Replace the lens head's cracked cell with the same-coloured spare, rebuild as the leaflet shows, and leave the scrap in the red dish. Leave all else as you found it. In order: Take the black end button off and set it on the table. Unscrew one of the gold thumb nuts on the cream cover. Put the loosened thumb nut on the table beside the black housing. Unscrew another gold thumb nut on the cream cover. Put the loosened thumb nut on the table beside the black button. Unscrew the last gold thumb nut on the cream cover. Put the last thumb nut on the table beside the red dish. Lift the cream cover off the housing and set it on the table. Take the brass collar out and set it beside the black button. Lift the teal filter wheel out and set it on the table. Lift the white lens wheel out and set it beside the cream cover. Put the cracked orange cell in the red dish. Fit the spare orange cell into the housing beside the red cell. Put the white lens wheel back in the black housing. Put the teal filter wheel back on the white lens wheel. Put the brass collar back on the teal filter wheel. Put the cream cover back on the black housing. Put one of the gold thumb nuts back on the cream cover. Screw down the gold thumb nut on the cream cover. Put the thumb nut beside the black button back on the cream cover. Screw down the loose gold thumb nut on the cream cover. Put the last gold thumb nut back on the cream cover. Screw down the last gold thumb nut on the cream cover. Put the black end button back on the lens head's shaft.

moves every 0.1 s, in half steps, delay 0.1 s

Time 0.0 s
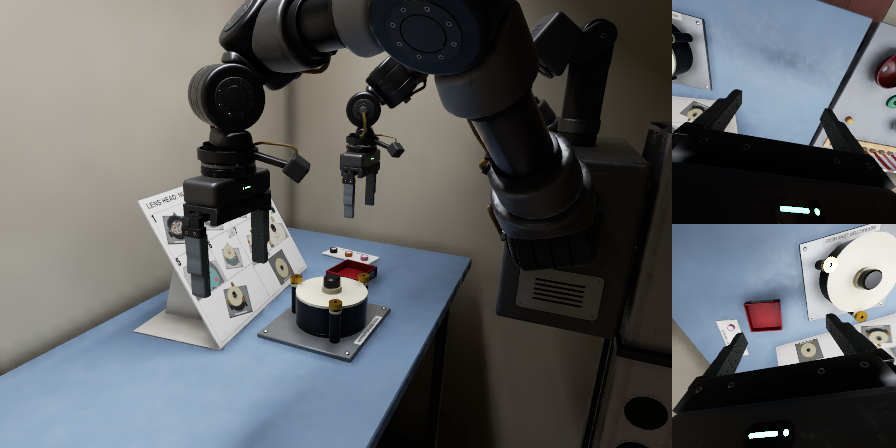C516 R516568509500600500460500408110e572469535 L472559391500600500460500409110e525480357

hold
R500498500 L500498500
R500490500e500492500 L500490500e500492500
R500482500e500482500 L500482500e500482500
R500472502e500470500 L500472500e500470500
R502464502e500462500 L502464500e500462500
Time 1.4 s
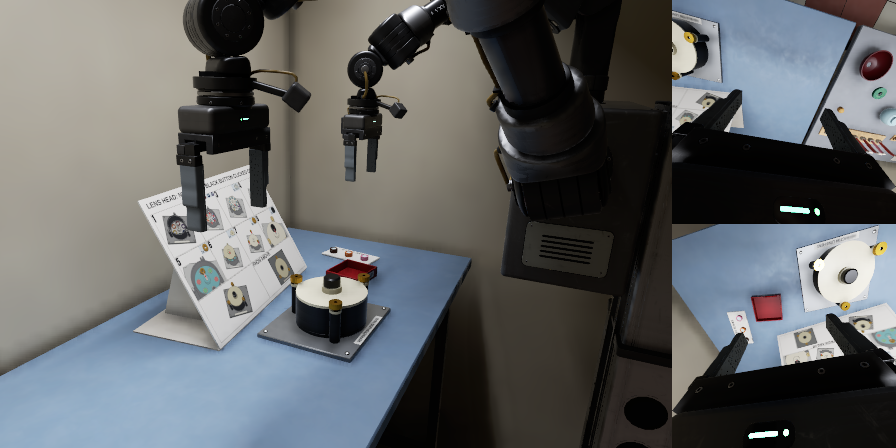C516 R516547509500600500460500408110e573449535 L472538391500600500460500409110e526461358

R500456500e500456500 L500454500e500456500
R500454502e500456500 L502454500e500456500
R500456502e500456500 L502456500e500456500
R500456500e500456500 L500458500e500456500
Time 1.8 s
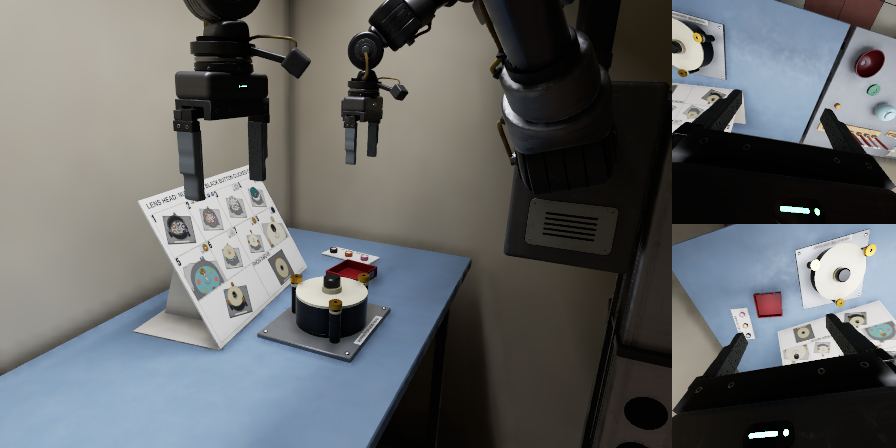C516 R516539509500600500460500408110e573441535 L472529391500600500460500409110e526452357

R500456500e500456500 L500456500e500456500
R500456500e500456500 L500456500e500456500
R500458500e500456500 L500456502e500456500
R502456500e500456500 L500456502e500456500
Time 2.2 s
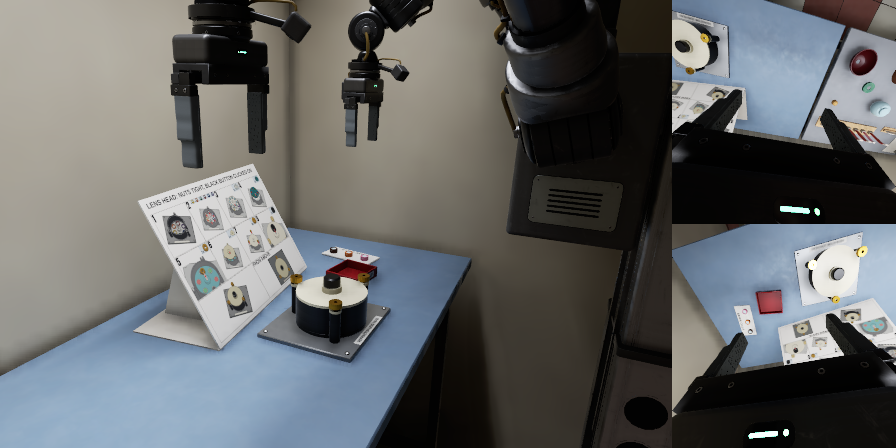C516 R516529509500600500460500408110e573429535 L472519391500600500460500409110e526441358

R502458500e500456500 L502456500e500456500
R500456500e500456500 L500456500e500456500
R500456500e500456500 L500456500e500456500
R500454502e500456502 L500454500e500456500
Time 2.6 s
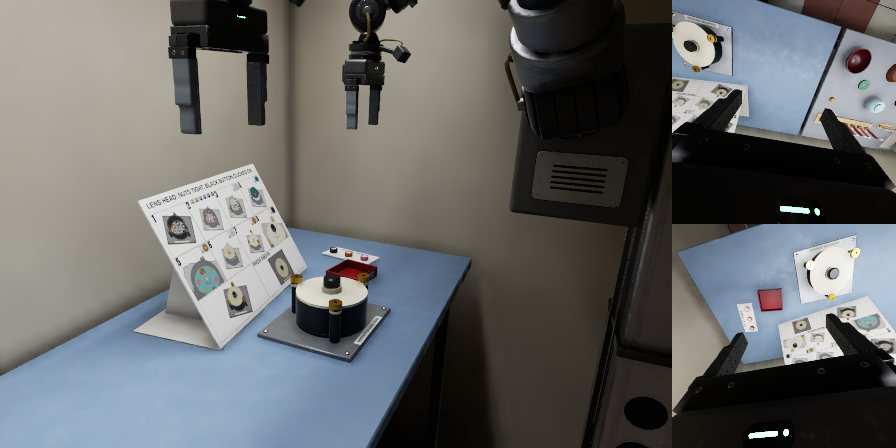C516 R516520509500600500460500408110e573421535 L472510391500600500460500409110e526432358

R500456502e500456502 L502456500e500456500
R500456500e500456500 L502456502e500456500
R500456500e500456500 L500456502e500456500
R500458500e500456500 L500458500e498458500
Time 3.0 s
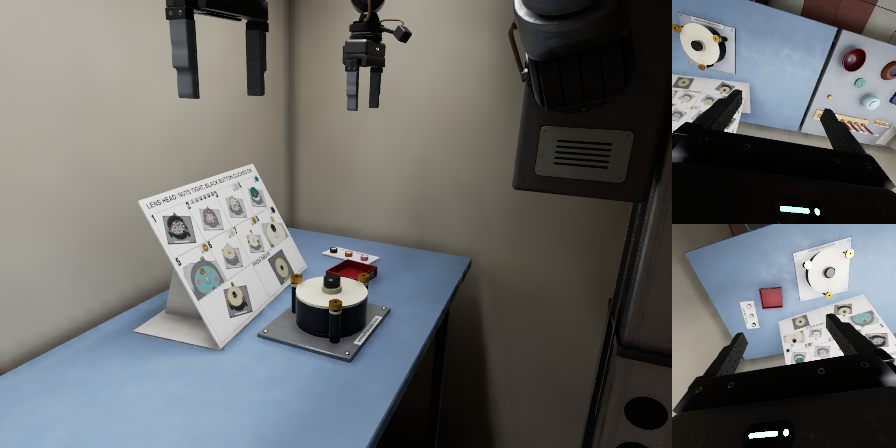C516 R516512509500600500460500408110e573414535 L472502391500600500460500409110e526425358

R500458500e500456500 L500458500e500458500
R500456500e500456500 L500456500e500456500
R502458500e498456500 L500458500e498458498
R502466500e494458502 L500466500e496460494
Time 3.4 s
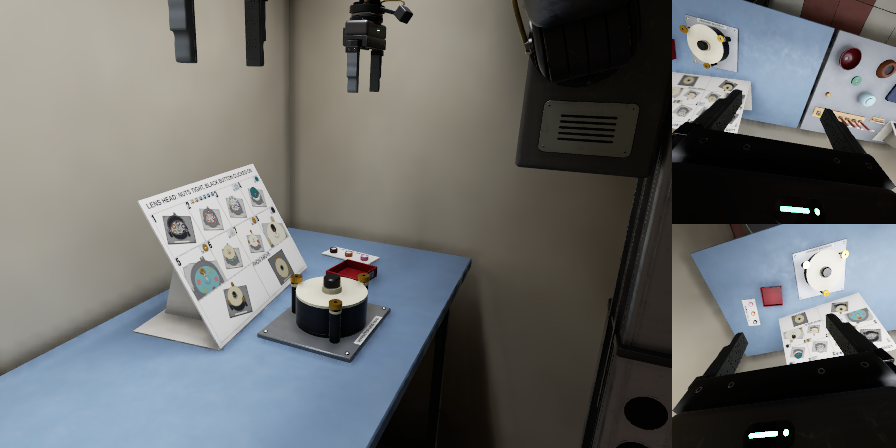C516 R516503509500600500460500408110e573405535 L472494391500600500460500409110e526416358

R502478500e494472500 L502478500e496472496
R500488500e498484500 L500488500e500484498
hold
hold
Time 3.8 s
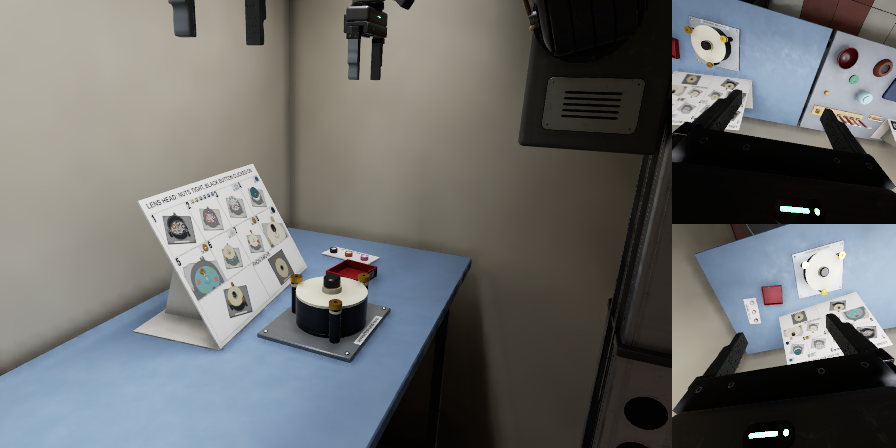C516 R516498509500600500460500408110e572399535 L472489391500600500460500409110e525410357

R500498502
hold
hold
hold
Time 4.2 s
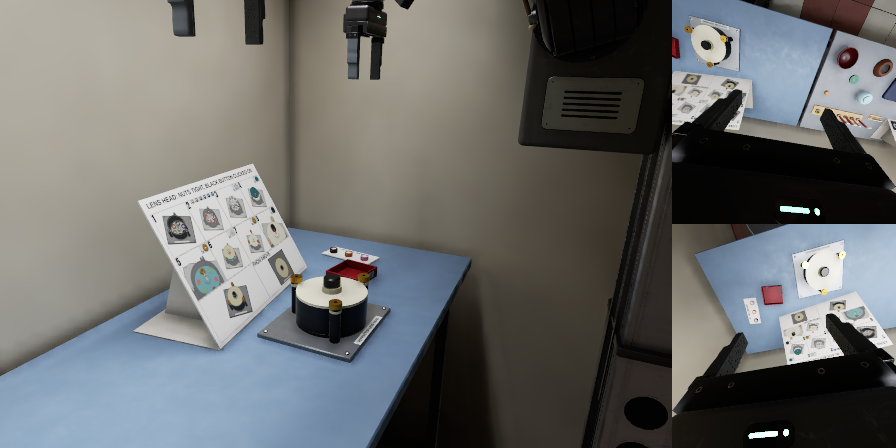C516 R516498509500600500460500408110e572399535 L472489391500600500460500409110e525410357

B500500493
B500500479
B500500462
L501498508 B500500448
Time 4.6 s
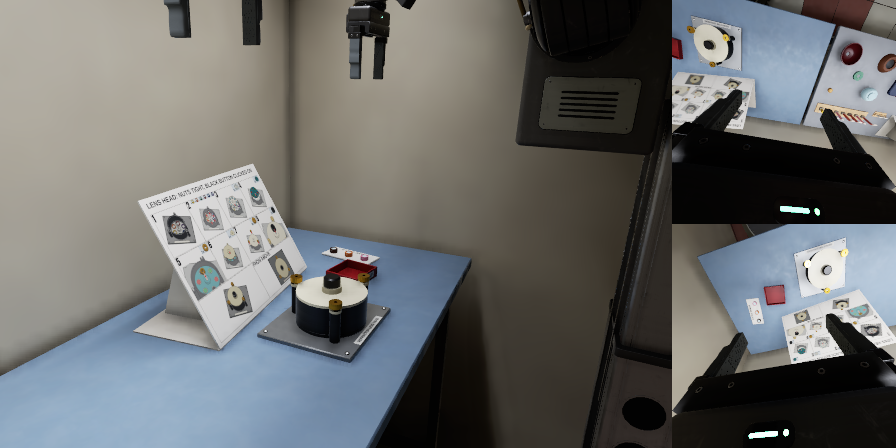C516 R518498512500600500456500410110e574399536 L470489396500600500456500410110e523410359

R503500510 B500500438
B500500432
L501498504 B500500430
B500500432
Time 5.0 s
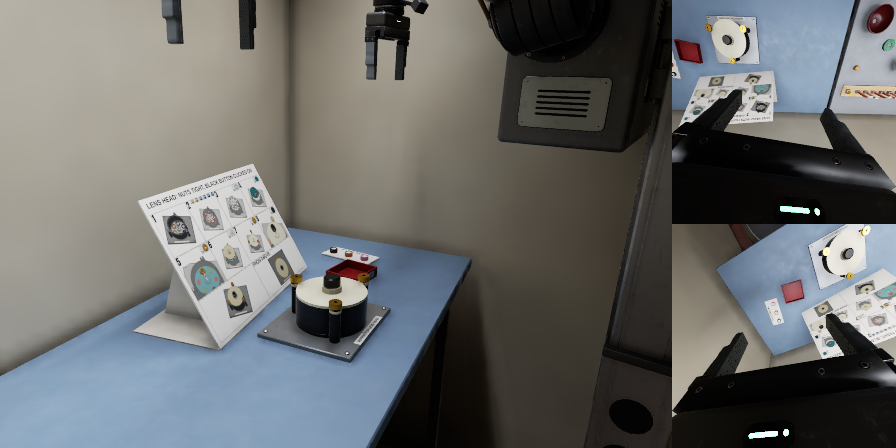C516 R530498532500600500440500420110e588399543 L461489426500600500440500420110e507410378

B500500439
B500500449
B500500462
R498500496 L500500496 B500500477
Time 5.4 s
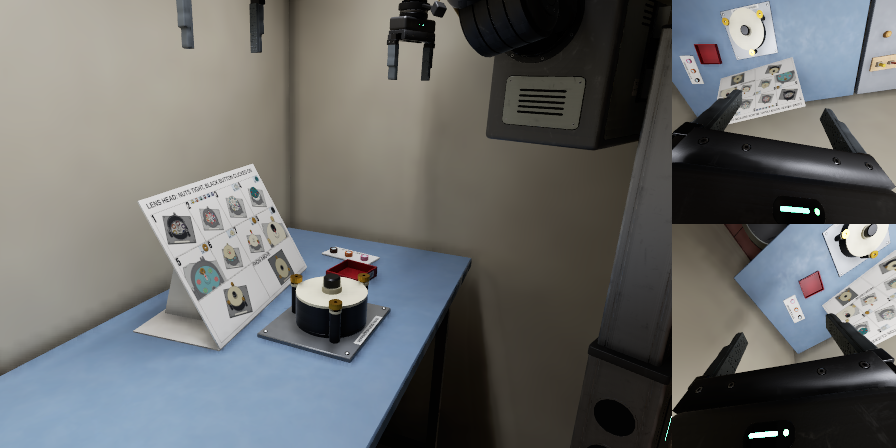C516 R544498546500600500427500432110e605399547 L458489454500600500427500432110e494410400

hold
R497498495 L498500492
R497498495
hold
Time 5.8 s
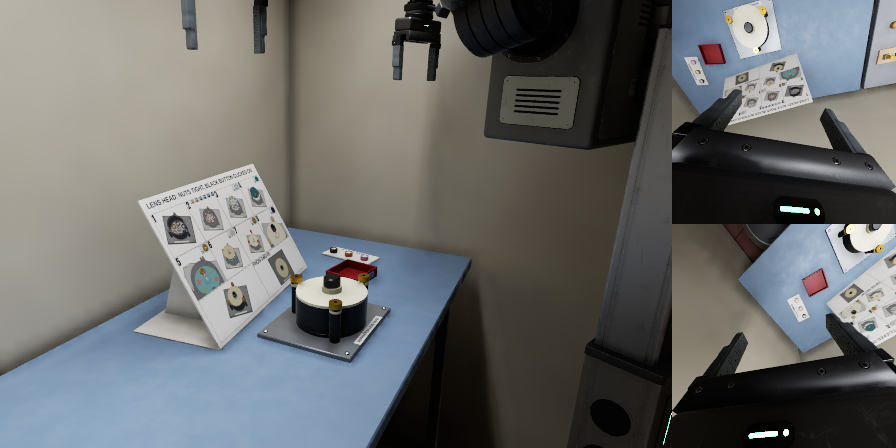C516 R546498547500600500425500434110e608399547 L457489457500600500425500434110e492410405

hold
hold
hold
hold
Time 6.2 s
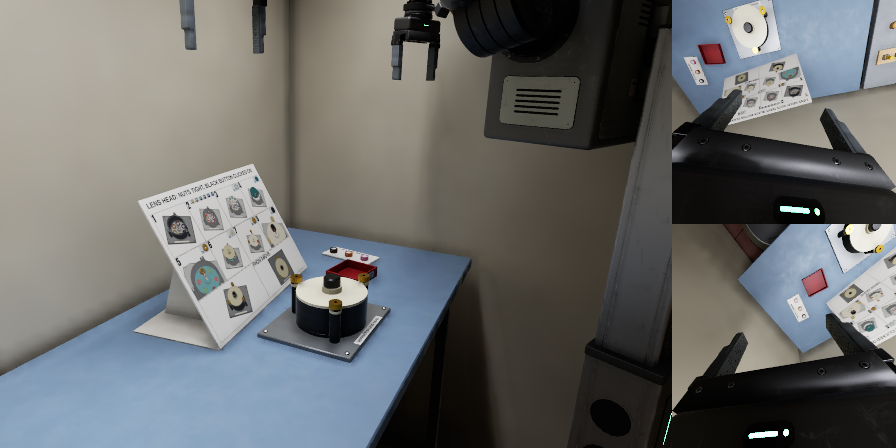C516 R546498547500600500425500433110e608399547 L458489457500600500425500434110e492410405

hold
L508518489500508500460
L517540482500518500460
L530570468500530500460
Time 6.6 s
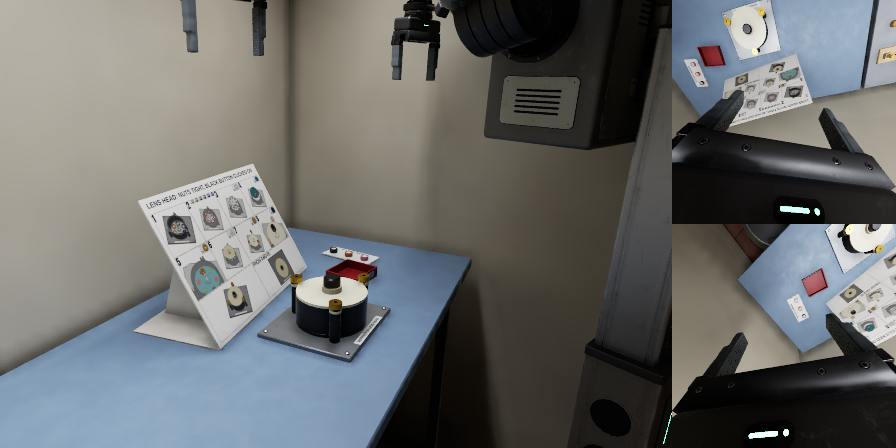C516 R546498547500600500425500433110e608399547 L458491456500600500423500436099e491411404

L540594456500540500461
L548612447500548500500
L551620443500552500500
L553620442500552500500
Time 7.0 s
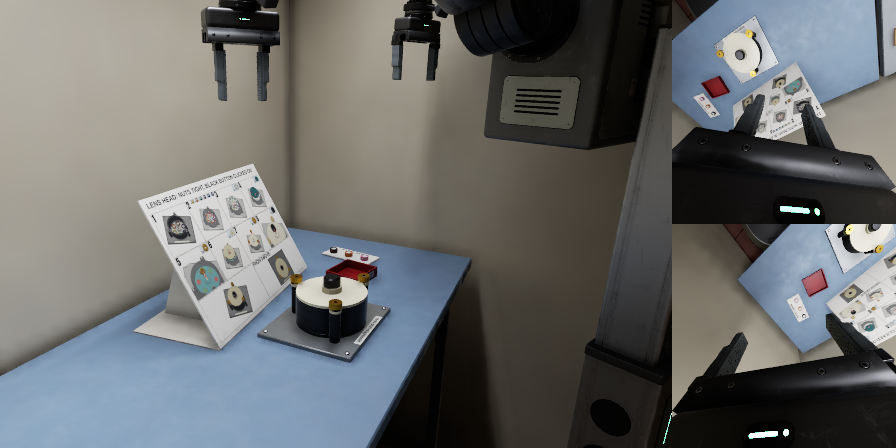C516 R546498547500600500425500433110e608399547 L467510447500600500408500461053e488421393

L553622442500552500500
L554622444500554500500
L554624444500554500500e486594453
L552620445500554500500e491590459
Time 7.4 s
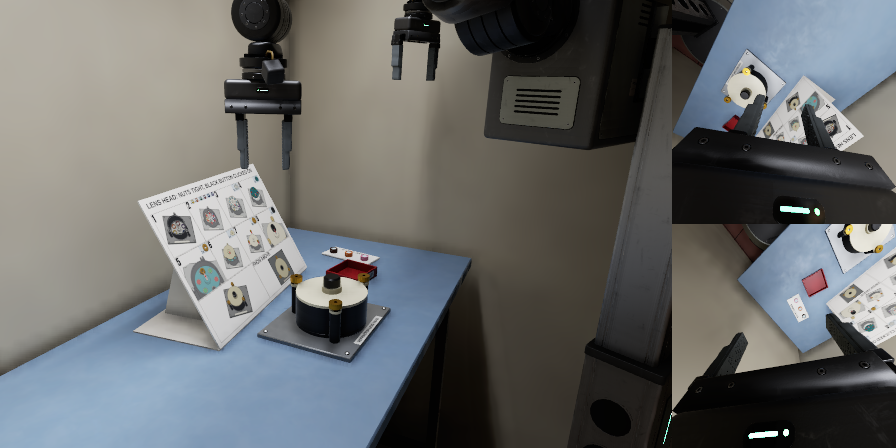C516 R546498547500600500425500433110e608399547 L477535436500600500400500497053e483439381

L551616447500552500500
L544592472500548500500
L532564496498540501500
L524548510498536501500
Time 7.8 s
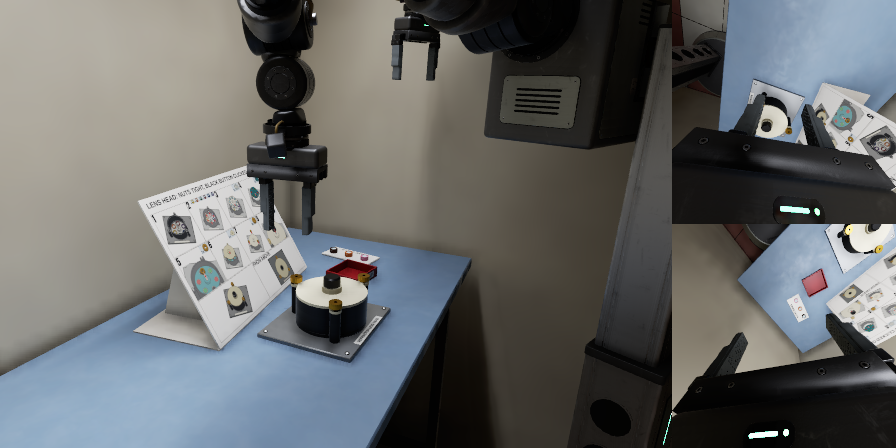C516 R546498546500600500425500433110e608399547 L486556428500600501405500532053e482458373

L524544514498536501500e472502545
L522538529500538500500e459462584
L521532548500542500500e447446624
L520526562500544500500e447454642
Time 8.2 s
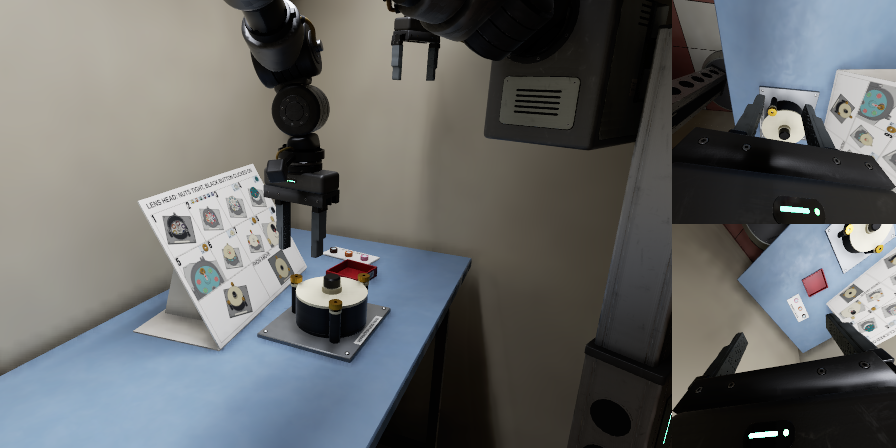C516 R546498547500600500425500433110e608399547 L491565432500600500416500555053e476461382

L520526566500544500500e457474639
L521524568502546499500e470494625
L521524568502546499500
L521524568502546499500e488502629
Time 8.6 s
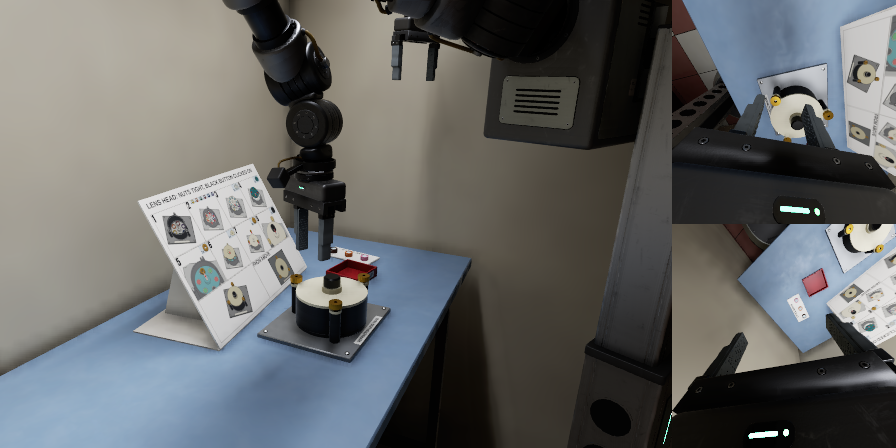C516 R546498547500600500425500433110e608399547 L495570445499600500438500579053e466455411

L522526570502548499500e505476673
L517522561502542499500e529458696
L509510538500524500500e529466632
L501500515500508500500e515484549
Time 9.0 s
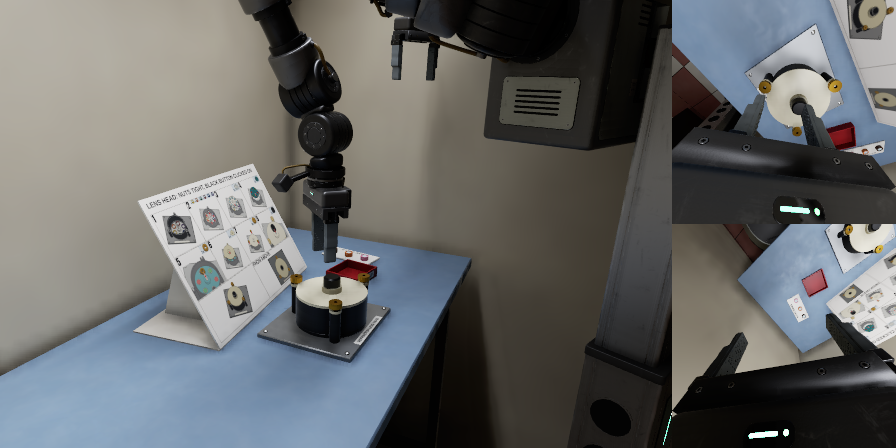C516 R546498547500600500425500433110e608399547 L498576457500600500464500593053e467452444

hold
hold
hold
hold
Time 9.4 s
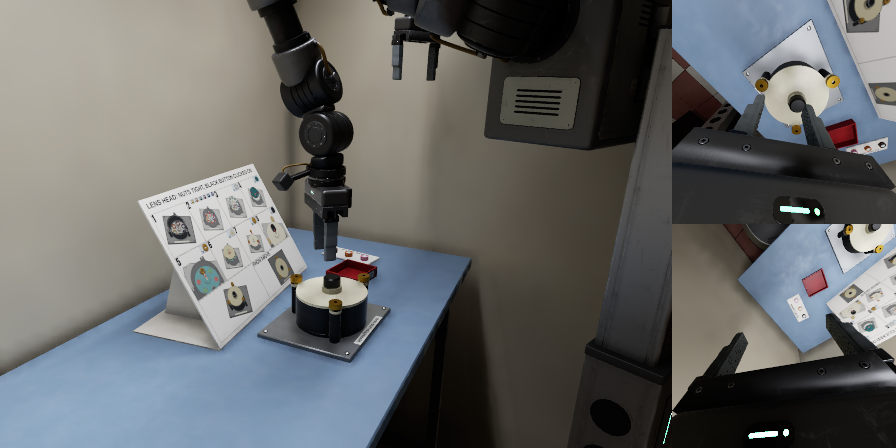C516 R546498546500600500425500433110e608399547 L498575458500600500465500594053e469450450

hold
hold
hold
L502498499
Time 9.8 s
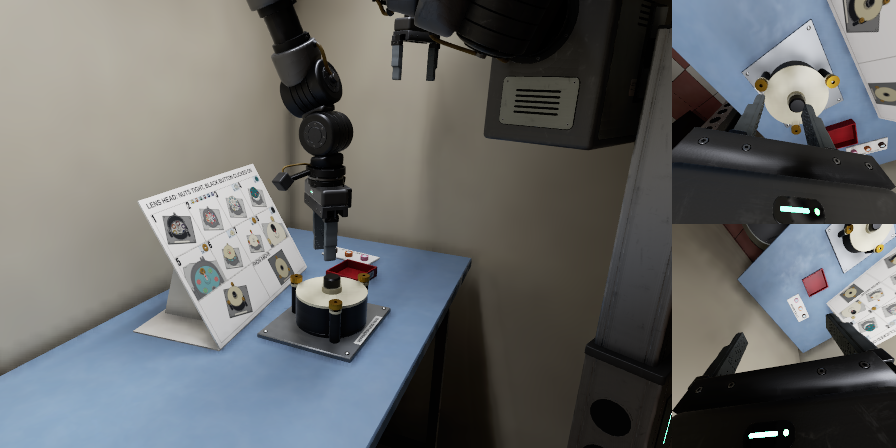C516 R546498547500600500425500434110e608399547 L499575459500600500465500594053e469450450

hold
hold
hold
hold
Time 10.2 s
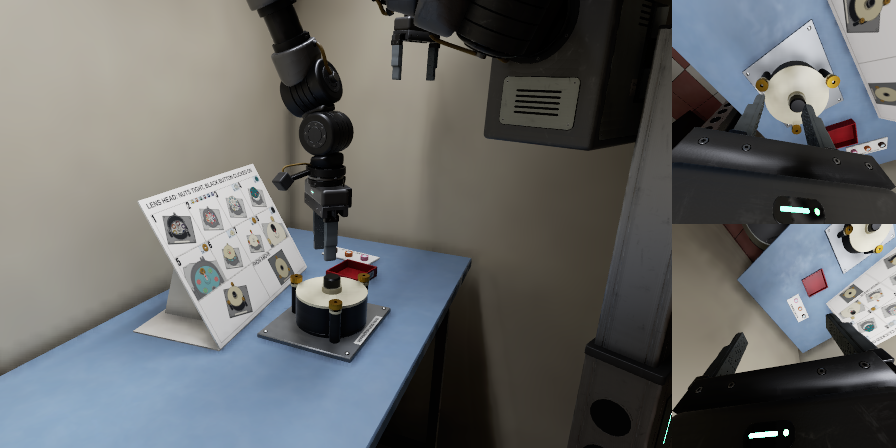C516 R546498547500600500425500433110e608399547 L499575458500600500465500594053e469450451

hold
L496498497
L488494495499498503500
L481490490500498504500
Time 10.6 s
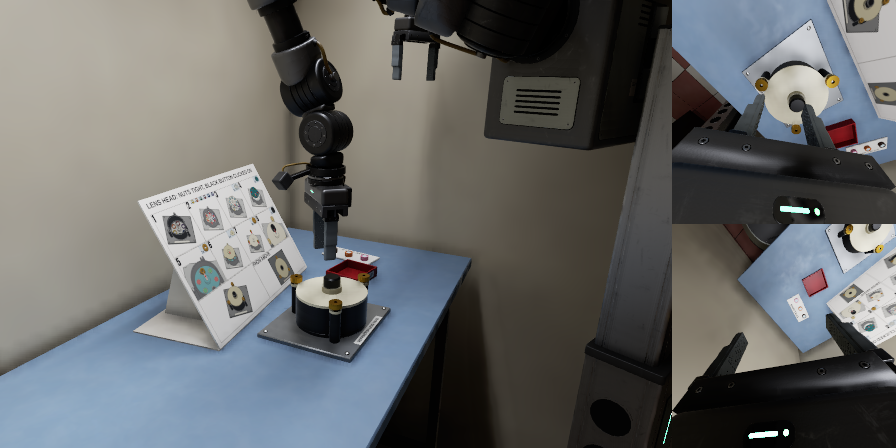C516 R546498547500600500425500433110e608399547 L498575458499600500465500594053e469449450

L474486485499496507500
L466484480499496507500
L461480474500494509500
L453476468499492510500
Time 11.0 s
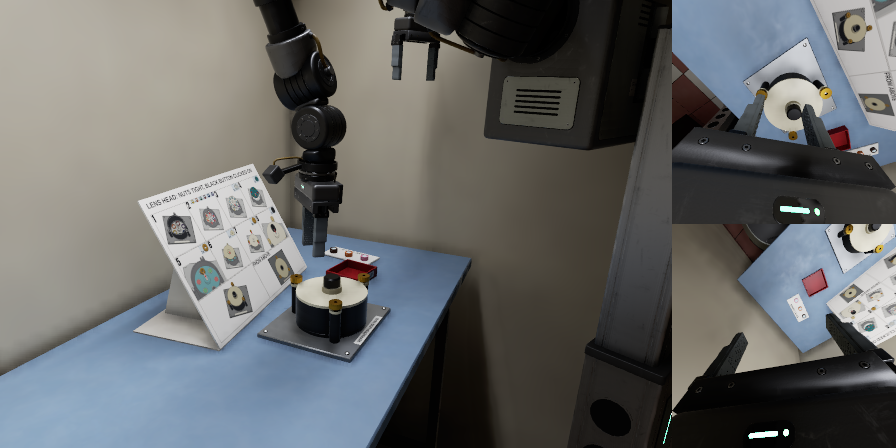C516 R546498547500600500425500433110e608399547 L492572455495600500463499593053e469446446

L452472462499490510500
L449470457499490512500
L452470453499490512500
L454470448498488513500
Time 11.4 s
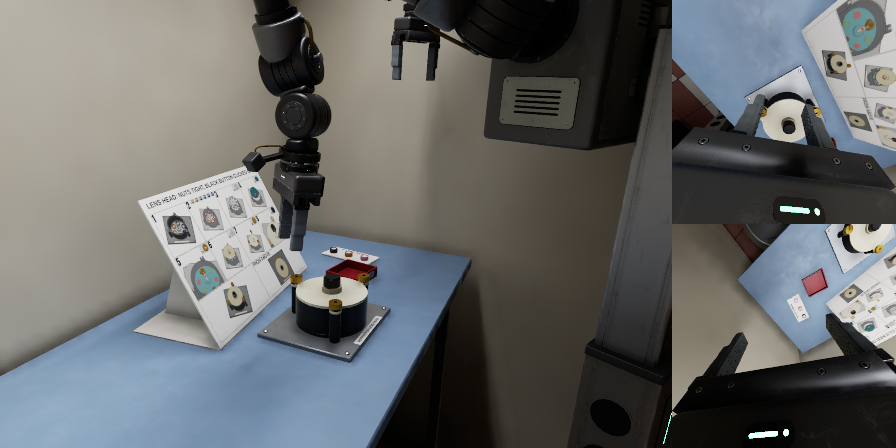C516 R546498547500600500425500433110e608399547 L481566446487599499456495590053e470439431

L458470443499486510500
L462470439500486509500
L469474435499484507500e517484406
L478482434501484506500e519494405
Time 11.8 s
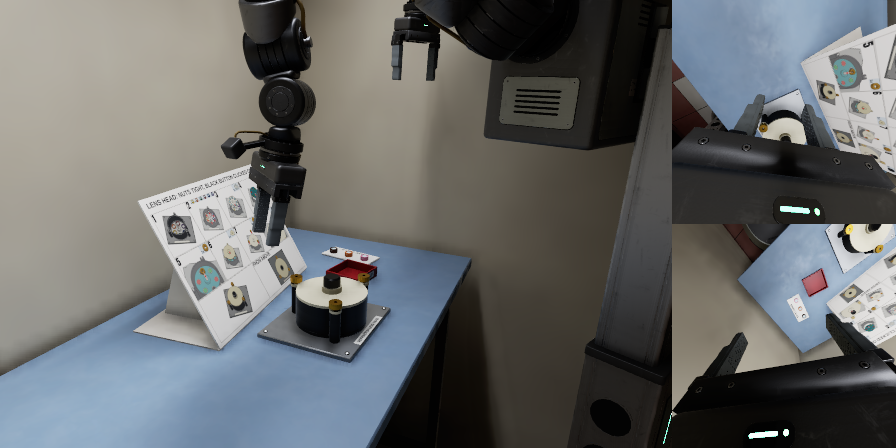C516 R546498547500600500425500433110e608399547 L473560434481598497448493585053e473434414

L488488436502484504500e523502403
L497496440503486501500e525510403
L507504446504486498500e525520404
L518512454506488494500e526532406
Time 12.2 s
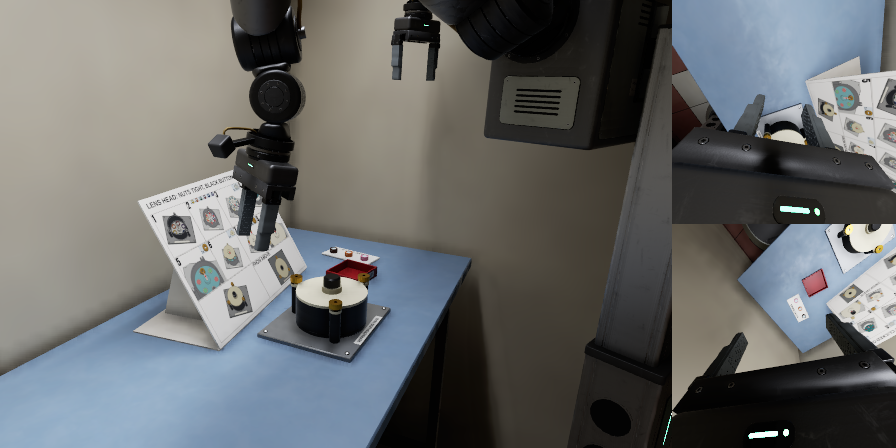C516 R546498547500600500425500433110e608399547 L472559423481598497440491580053e477434399

L529522466507490492500e526544409
L538530477509494491500e523556417
L544538490509496488500e521566425
L550542505511500487500e518574433
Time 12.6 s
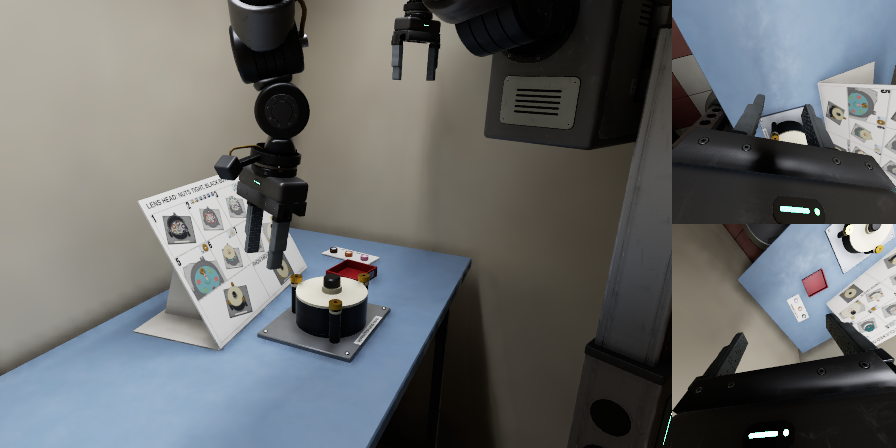C516 R546498547500600500425500433110e608399547 L479564416488599503435490575053e483446376

L557546521512504484500e513584445
L563546536514508483500e510590456
L562544548516512482500e505594472
L564542559516518482500e498590488
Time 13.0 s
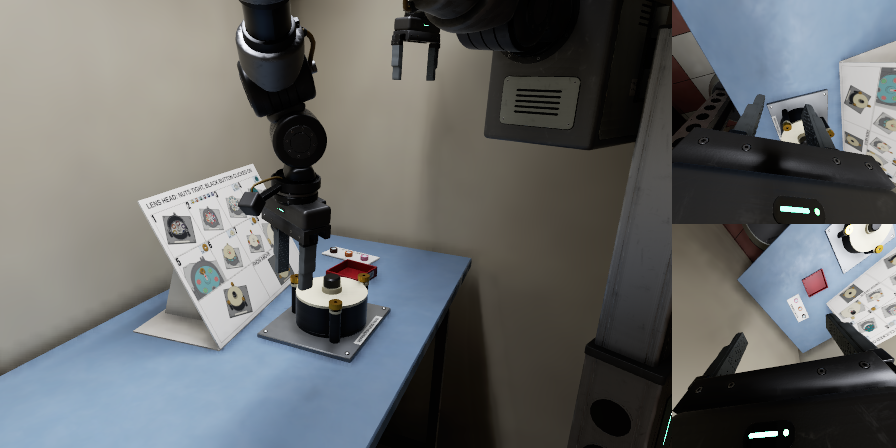C516 R546498547500600500425500433110e608399547 L491574423499599513437490577053e485463367

Re498500501 L565538569516522482500e488594504
L564532577514526483500
L561526583515530485500
L559520584514534488500e475580546
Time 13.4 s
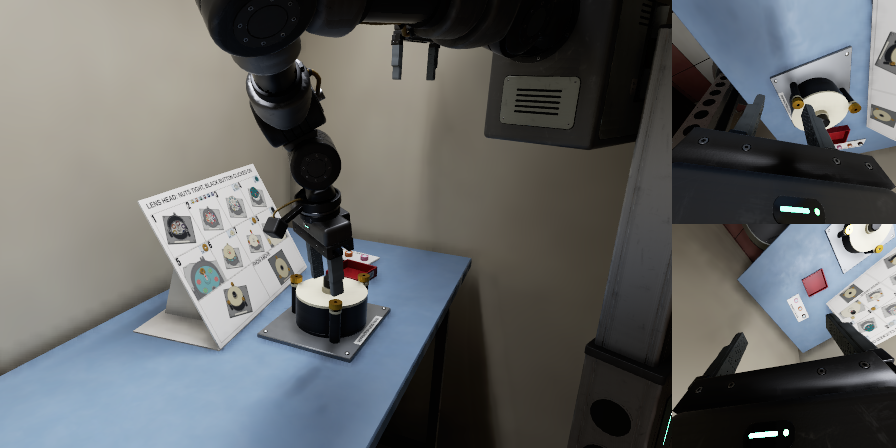C516 R546498547500600500425500433110e608399547 L502580435512597521448488585053e484477368

L555512581514538492500e471566556
L551506582513542495500e465554569
L547502575510544497500e462544577
L539498568509544500500e464532581
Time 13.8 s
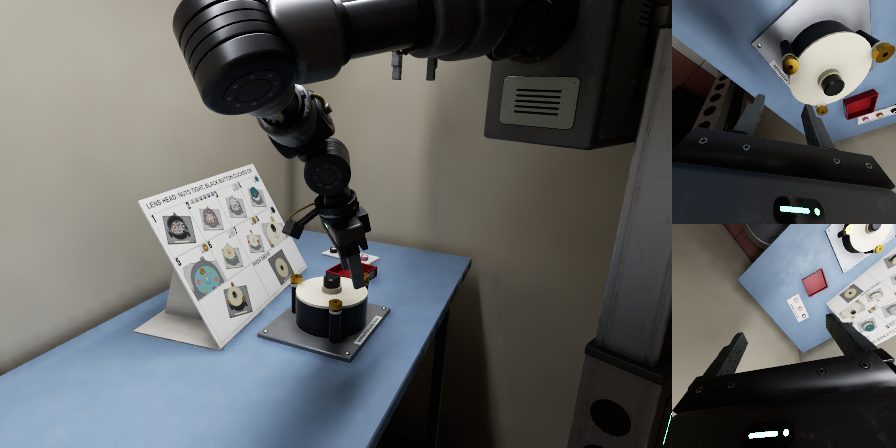C516 R546498547500600500425500433110e608399547 L513582451523594525472482594053e478492379

L531492561508544502500e468522583
L522490554505544504500e467512586
L514488547504542507500e470498591
L508488539501542511500e470488587
